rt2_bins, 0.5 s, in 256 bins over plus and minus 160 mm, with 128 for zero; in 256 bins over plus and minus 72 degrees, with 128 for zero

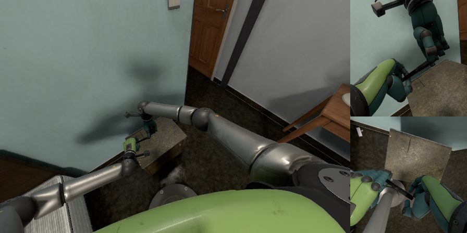R 471 54 266, -79 3 -61, 61 -4 -79, 12, tips 17 28 107, 18 66 108, 7 44 74, -10 40 66, -22 39 60. L 484 134 228, 42 -19 -89, -90 -20 -38, 0, tips 17 -41 105, 20 -49 107, 6 -45 64, -10 -42 57, -22 -41 52. Camera 121 -19 949, 57 -15 -81, -25 -97 0

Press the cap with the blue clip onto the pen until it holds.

0 130 128 128 126 106 132 222 128 128 128 128 128 128 128 128 128 128 128 128 128 128 128 128 128 128 128 128 128 255 128 128 128 128 128 128 128 128 128 128 128 128 128 128 128
